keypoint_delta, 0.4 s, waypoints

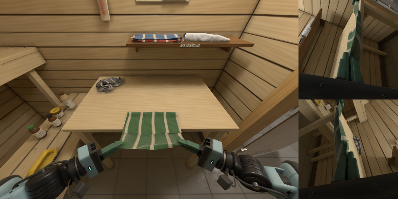R 126 389 178, -87 11 48, 0 -98 22, 2. L -116 389 170, 80 13 58, 0 98 -22, 2. Base. Head 0 42. Camera 1262, 0 67 74, 100 0 0

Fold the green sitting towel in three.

R502479526497513487497523491 L500477526501516492501527495 B500500500 E499500
